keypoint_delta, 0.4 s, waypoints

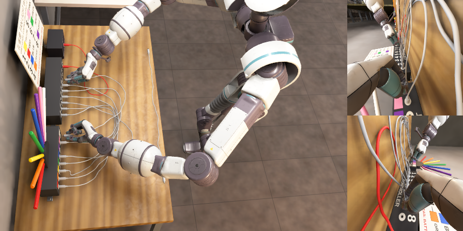R -314 1561 1132, -85 50 -16, 12 -12 -99, 0, tips 19 45 154, 24 72 156, 9 56 78. L -270 1561 802, -86 51 -6, 14 13 -98, 0, tips 19 -45 153, 24 -72 156, 9 -56 78. Base. Camera 1608, 13 85 52, 99 -15 0

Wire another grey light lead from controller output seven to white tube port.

R492501499500500500500500500t502513496i502488496m500500500 L492501498501500496500499505t503489497i502512497m500501501 B500500500
